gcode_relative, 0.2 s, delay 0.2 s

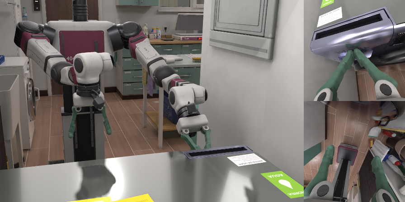R 547 -19 998, 0 0 -100, 0 -100 0, 100. L 730 282 968, 79 8 -61, 6 -100 -5, 0. Camera 1504 -97 1362, -93 26 -27, 27 96 1

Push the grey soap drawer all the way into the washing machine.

T1 G91 G1 X-0.5 Y1.2 Z0.1
T2 G91 G1 X-41.8 Y0.3 Z11.8 A-1.0 B2.4 C-1.3 S54.8
